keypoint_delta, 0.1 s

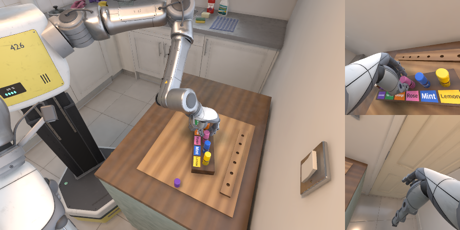R -189 373 80, 0 100 0, 64 0 -77, 104, tips 9 -10 133, 25 112 135, 7 113 135, -11 113 131. L 142 594 455, 1 100 2, -95 2 -31, 19, tips 16 -33 135, 26 -68 135, 6 -67 136, -11 -47 60. Base. Camera 699, 0 73 68, 100 0 0

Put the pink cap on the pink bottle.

R500500500 L501494501495501498503501501t500499500i500499500m500500500r500500500 B500500500
